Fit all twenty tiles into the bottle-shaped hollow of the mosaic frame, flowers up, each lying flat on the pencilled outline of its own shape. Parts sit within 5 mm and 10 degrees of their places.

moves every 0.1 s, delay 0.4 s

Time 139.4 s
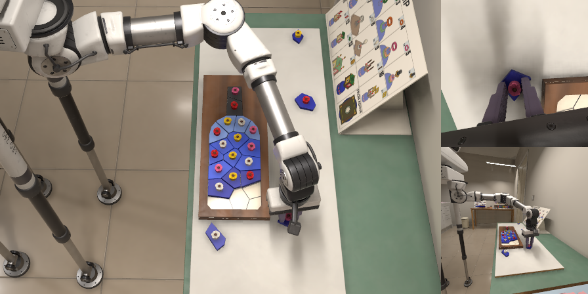C560 R541806378500600500401500487017e504724457

R500494500
R499486501
R496477503500502500500
R491472507500507500500
R480478516500516501500
R469488526500523501500
R464497531500528501500
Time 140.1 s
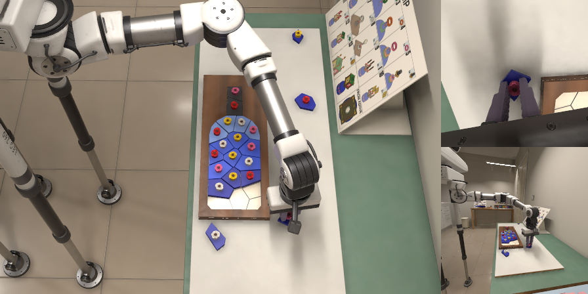C560 R541803378500600500401500487017e504722458

R464502531500528501500
R472507522500521501500
R484510513500513501500
R493510505
R498507502
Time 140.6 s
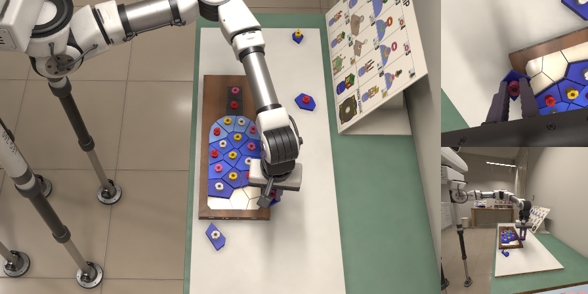C560 R529794388501600500402501519017e500715472

hold
R500501500
hold
hold
hold
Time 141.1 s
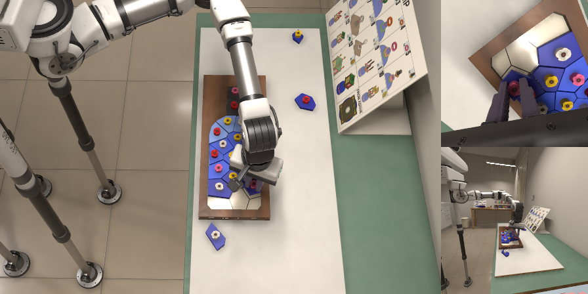C560 R521798395500600500408500540017e497716480

R500501500
R500503500500501499500
R500505500
R500506500
R500506500
R500505500
R501504500
R501503500
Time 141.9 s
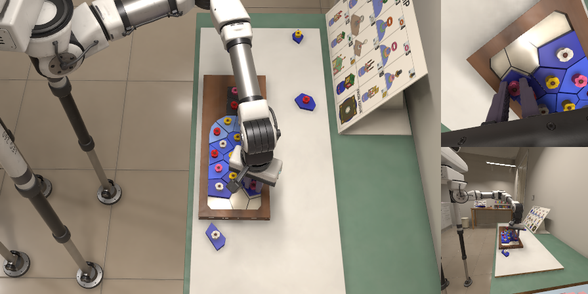C560 R521799395500600500409500541017e497717480

R501503500
hold
hold
hold
R500500500500500500512
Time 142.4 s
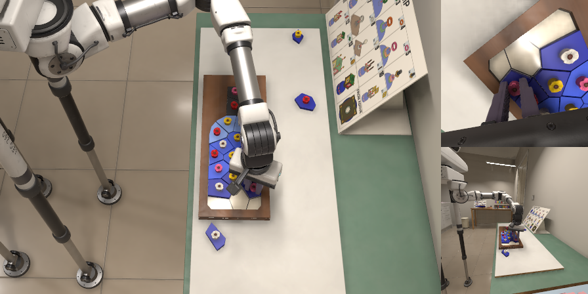C560 R521802395500600500409500541017e497718479

hold
hold
hold
hold
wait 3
R500495500
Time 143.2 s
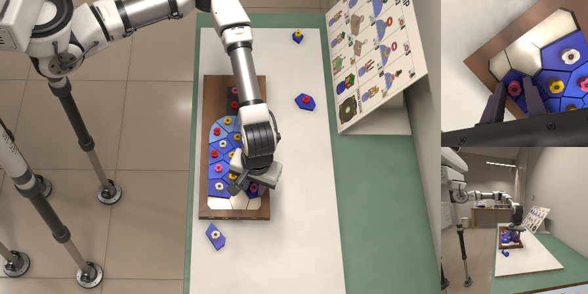C560 R521802395500600500409500541029e497718479

R500489501
R503484505500503500500
R506483512500506500500
R514489525500513500500
R521496539500520501500
R527499549500525501500
R530500554500528500500
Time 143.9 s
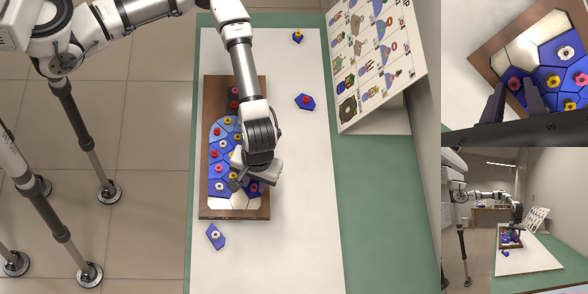C560 R521798396500600500409501542029e497716480

R531500556500530500500
R531500556501530500500
R531500556501530500500
R531500556500530500500
R531501555500529500500
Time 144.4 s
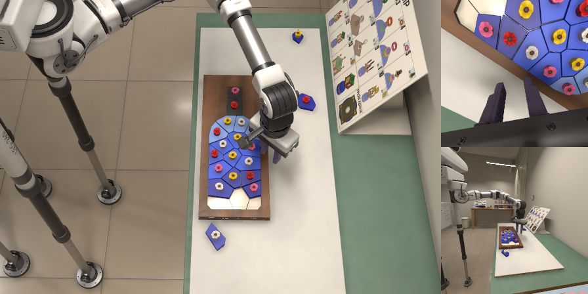C560 R534795417500600499431501573029e489715494

R530504553500528500500
R524510543501523500500
R517515531501517499500
R510513517500510499500
R504509507500504500500
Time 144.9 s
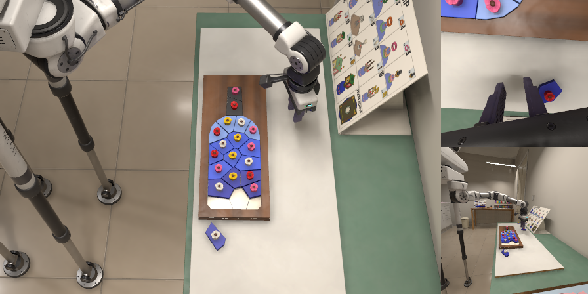C560 R551796447500600499480501598029e482717503

R501505501
hold
hold
hold
hold
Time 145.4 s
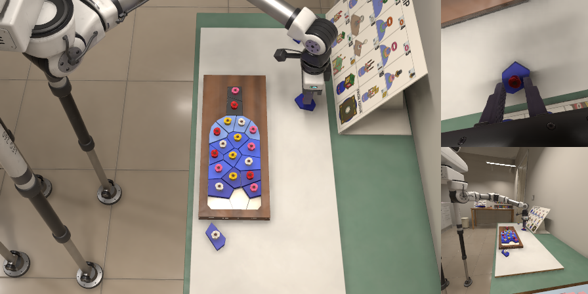C560 R559801461500600499507501600029e482722504

R500504500
R500508500
R500510500
R500508499
R500505500
R500502500
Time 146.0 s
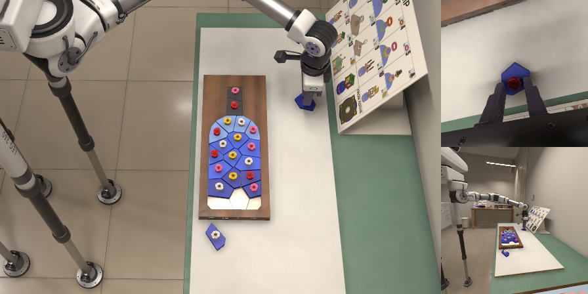C560 R559803461500600500506500600029e482723504

hold
R500500500500501500472
hold
hold
hold
hold
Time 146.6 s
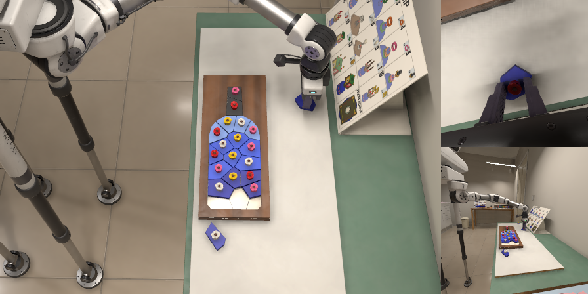C560 R559806461500600500506500600029e482725504

hold
hold
hold
R500494500
R500486499500499500500
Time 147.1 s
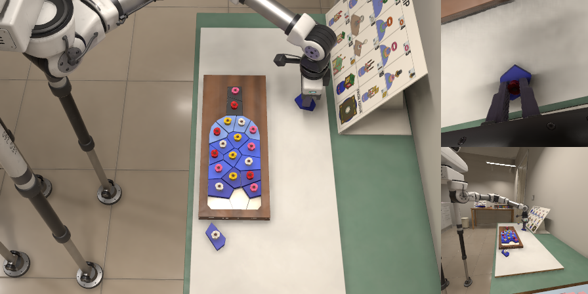C560 R559806461500600500507500600017e482725504

R498477496500496499500
R494472491500492500500
R487477481500482500500
R481487469500471500500
R475495459500462500500
R471499454500457500500e505495494
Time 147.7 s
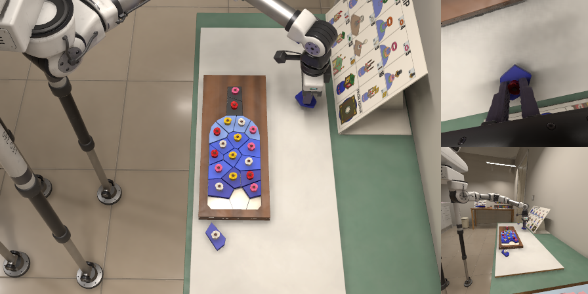C560 R559800461501600500505500600016e481722504

R469501452500455500500
R469501451499454500500
R469500451499453500500
R470500451499454500500
R470500451500454500500
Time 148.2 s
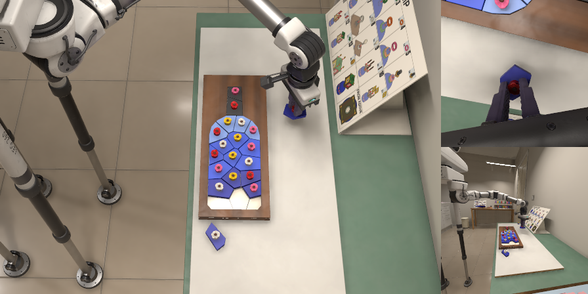C560 R548794443501600501451500587016e482715503

R469501452500453500500
R469501452500453500500
R470500452499455500500
R473501455499458500500
R476503461500463499500
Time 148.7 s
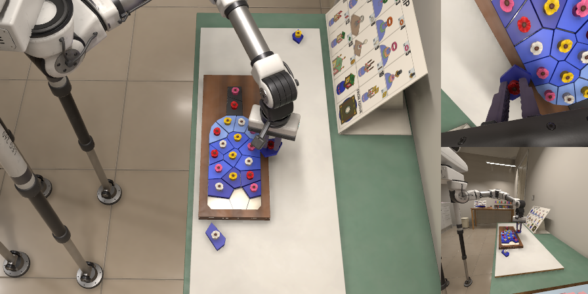C560 R531794417501600500402501520016e488712494

R483507473500474500500
R491509485499485500500
R497509494499493500500
R499506499
R500503500
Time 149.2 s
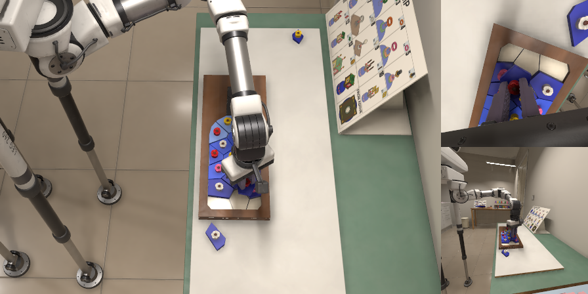C560 R515795393500600501417501444016e497710478

hold
hold
hold
hold
hold
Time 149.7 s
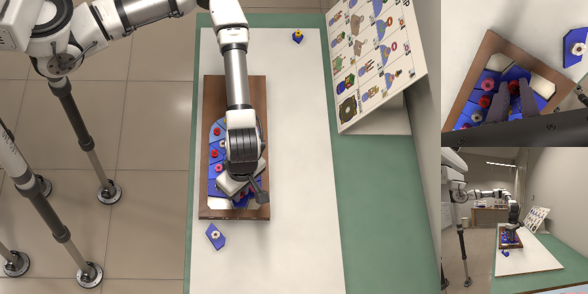C560 R512798389500600500426500433016e498712475

hold
R500501500
R500503500
R500505500
R500506500
R500506500
R500505500
R500504500
R500503500
R500502500
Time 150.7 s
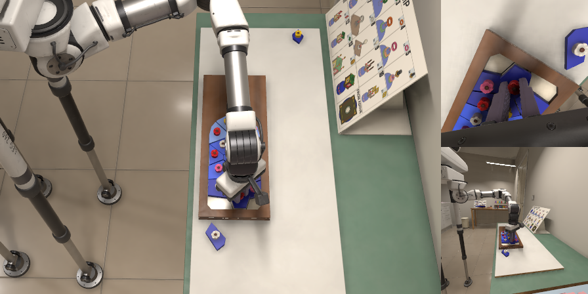C560 R512800389500600500426500433016e499713475

hold
hold
hold
R500501500500500500512
hold
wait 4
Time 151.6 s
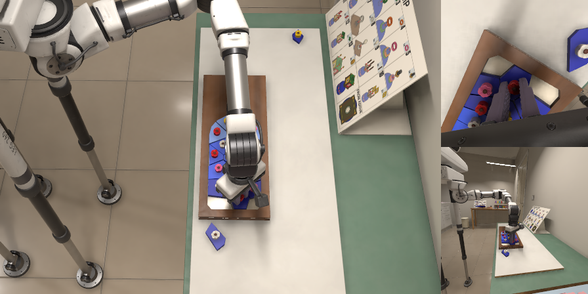C560 R512802389500600500426500433016e499714475

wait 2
R500495500
R500489501
R501484506500499500500
R504484513500498500500
R510489528500495500500
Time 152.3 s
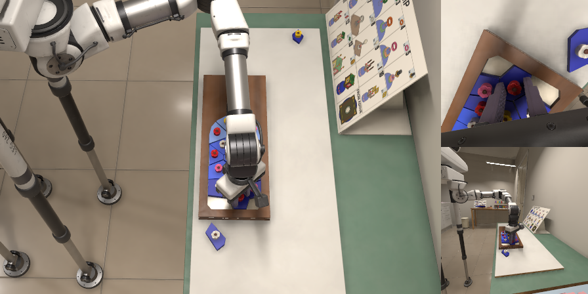C560 R512802389500600500426500433028e499714474

R515496544500492500500
R519499556500490500500e477499540
R521500561500490500500e473500542
R522500563500489500500
R521500564500489500500
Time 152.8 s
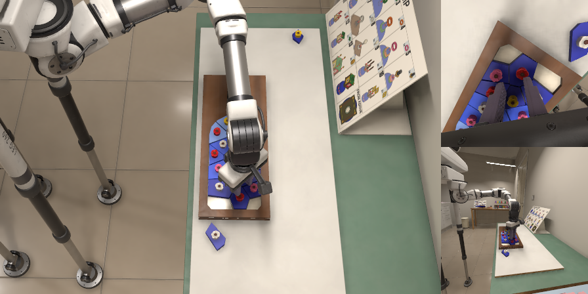C560 R515796395500600500428500430028e496710481

R521500564501489500500
R522500563501489500500
R522500563500489500500
R522500564500489500500
R522500564500489500500
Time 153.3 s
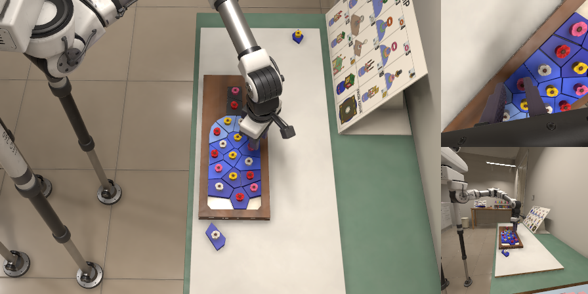C560 R526795428501600499443500418028e481709502

R522499563501490500500
R522499563501490500500
R522500563500489500500
R522500563500489500500
R522500562500489499500
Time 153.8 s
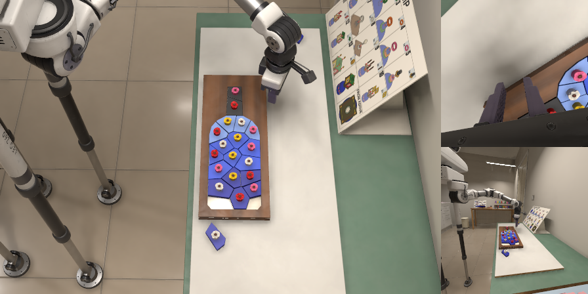C560 R539795462500600500461500408028e469710514

R522501562501489499500
R521504559501490500500
R517510548500492500500
R513515535500494499500
R508514519501497499500
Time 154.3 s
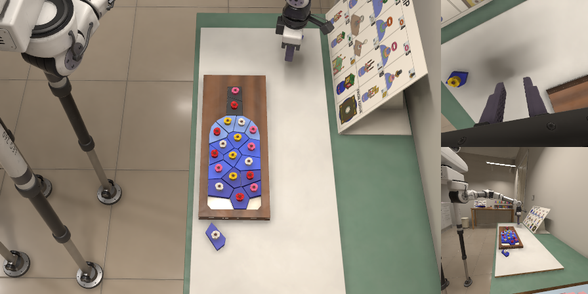C560 R551795496500600499480499402028e466714517

R504509507
R502505501
hold
hold
hold
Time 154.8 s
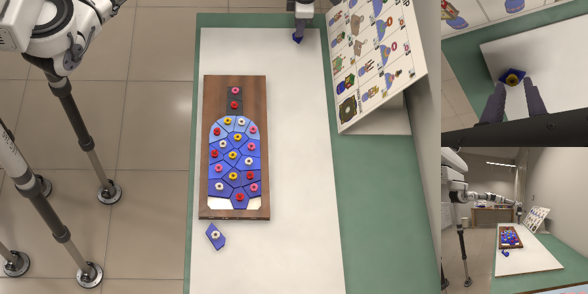C560 R559801519500600499494499400028e471722514

hold
R499504500
R498509500
R499511500
R500509500
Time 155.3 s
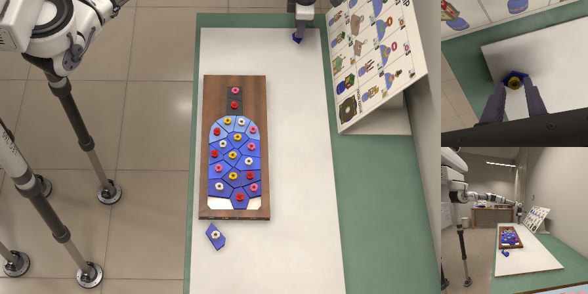C560 R560802519500600500494500400028e472722514

R500505500
hold
hold
R500500500500499500472
hold
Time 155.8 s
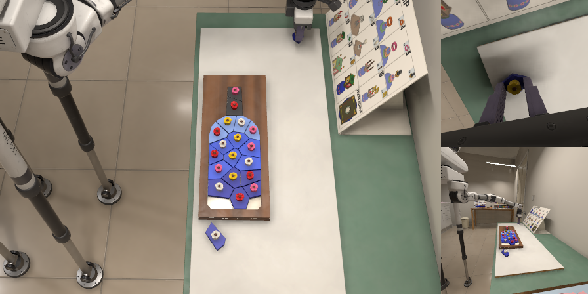C560 R559806519500600500494500400028e472724514

R500500500500500500500
hold
hold
hold
hold
hold
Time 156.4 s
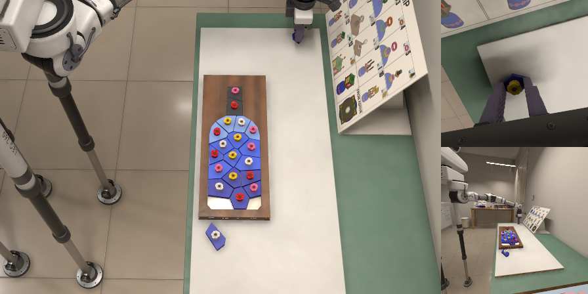C560 R559806519500600500494500400025e472725514

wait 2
R500494500
R500486499
R499475496500503500500
R497469490500508500500
R493476477500519500500
R490487464500531501500
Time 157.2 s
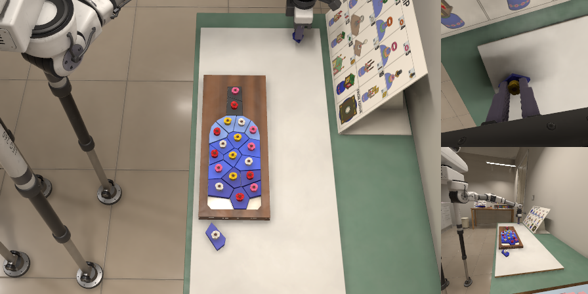C560 R560805519500600500494500400016e471724514

R488496453500540501500
R486500447500545501500
R484500444500547501500
R485500444499547501500
R485501444499547501500
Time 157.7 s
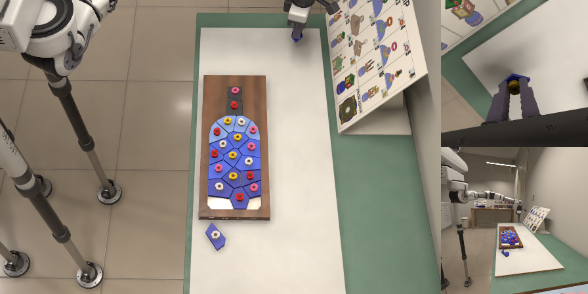C560 R556793507500600501460501408016e468716516

R485501443499548501500
R485500443500548500500
R485500444500547500500
R485501444500547501500
R485501444500548501500
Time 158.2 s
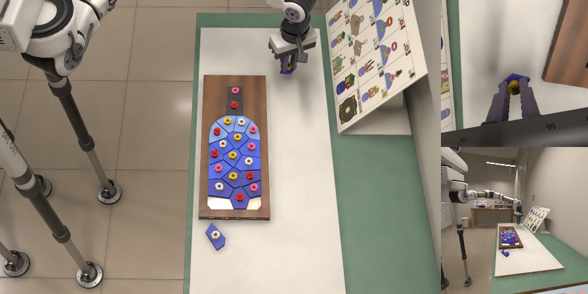C560 R547794477500600500404500473016e467714516

R485500443499548501500
R485500443499547501500
R485500444500547500500
R485500444500548500500
R485500444500548501500
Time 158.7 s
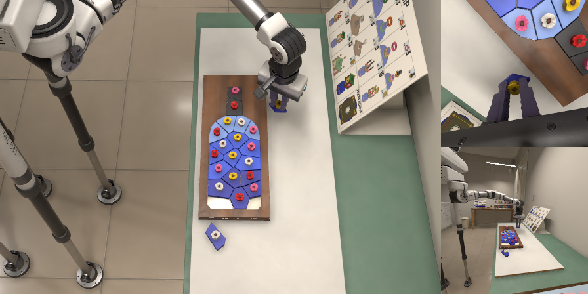C560 R539794447500600501419500559016e475714510

R485500444500547501500
R485500444500547500500
R485500444499547500500
R487501448499543500500
R489503456500537500500
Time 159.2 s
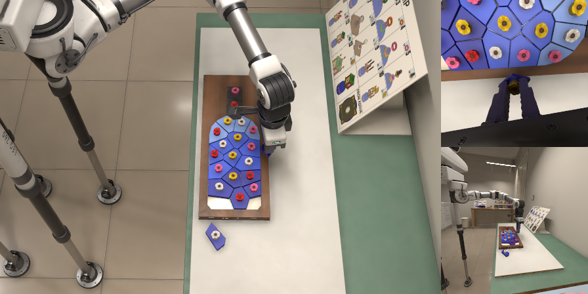C560 R530794416500600500495500600016e487715496

R492507469500526500500
R495510482500515500500
R498509493499507500500
R499506499
R500503500500500500500
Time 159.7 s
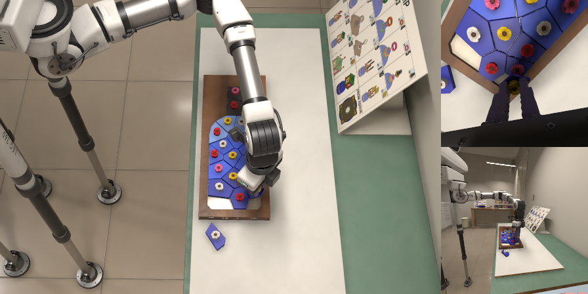C560 R522795389500600500567500574016e498717477

hold
hold
hold
hold
hold
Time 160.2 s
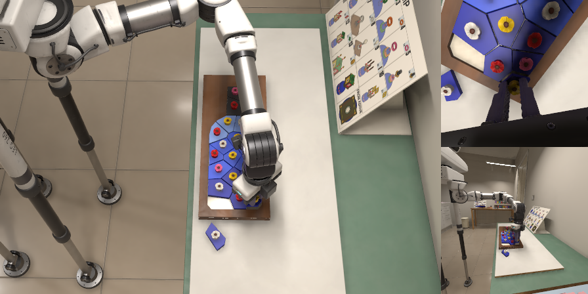C560 R521798386500600500574500568016e500720473

hold
R500501500
R500503500
R499505500
R499506500
R500506500
R501505500
R500504500
R500503500
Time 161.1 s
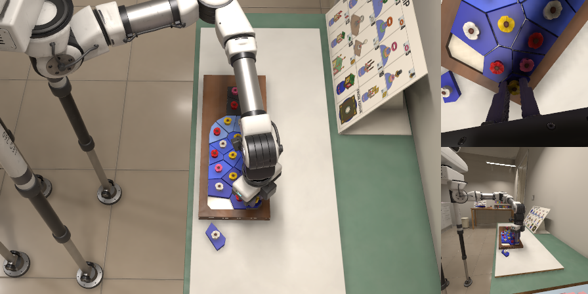C560 R521800386500600500574500568016e500720473

R500503500
hold
hold
hold
R500500500500500500512
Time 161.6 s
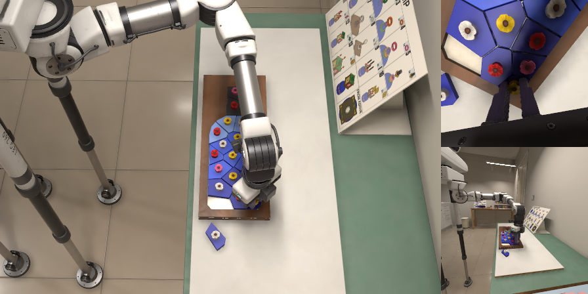C560 R521802386500600500574500568016e500721472

hold
hold
hold
hold
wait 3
R500495500
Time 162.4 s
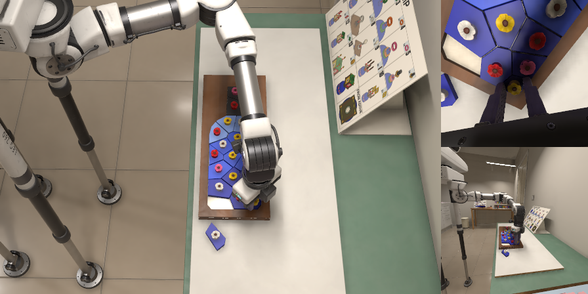C560 R521802386500600500574500568028e500722472

R499489500
R498485499500496500500
R496484496500490500500
R491489492500479500500
R487496488500468500500e503501491
R484500485500459500500
R481500484500454500500
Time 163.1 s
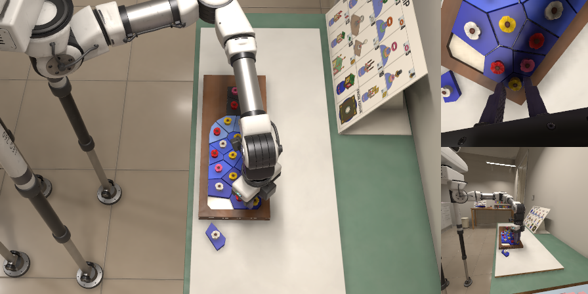C560 R521798386500600500572500569028e500720473

R480500483500452499500
R481500483500452499500
R480500483500452500500
R480500483499452500500
R481502483499453500500
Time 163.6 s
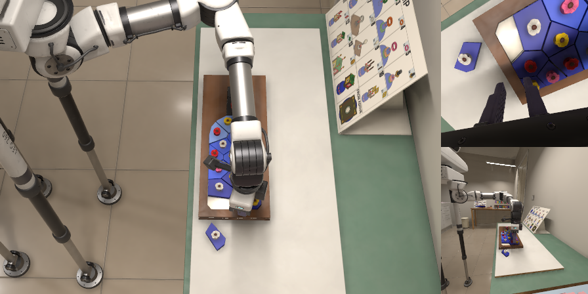C560 R513796380500600500518500598028e501719468

R482504484500455500500e503505486
R485510487500463500500e503509487
R489513491500473500500
R494512495500485499500
R497510498500494500500
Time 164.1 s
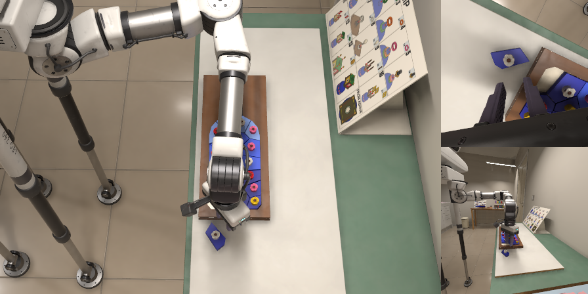C560 R503796371500600500435500576028e503718460

hold
R501501500
hold
hold
hold
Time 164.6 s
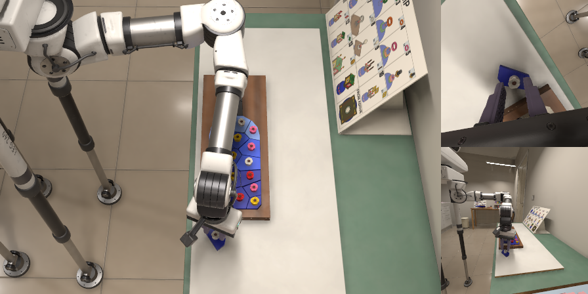C560 R497801367500600501409500542028e504722455

R500504500
R500509500
R500510500
R500508500
R500505500
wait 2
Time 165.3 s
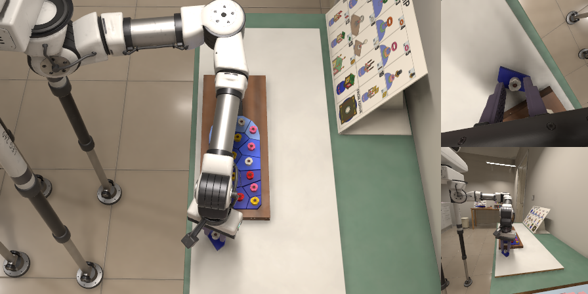C560 R497803367500600500409500542028e504723454

R499500500500500500472
hold
R500500500
hold
hold
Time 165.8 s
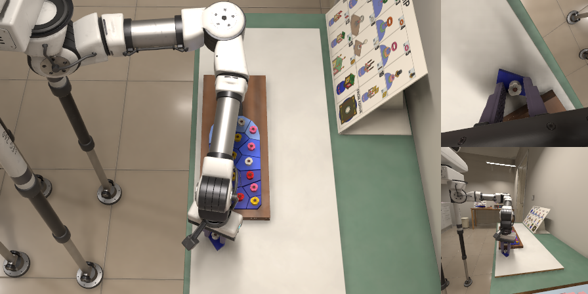C560 R497806367500600500409500542028e504724454

hold
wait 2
R500494500
R500486500
R500477501500503500500
R500473503500507500500
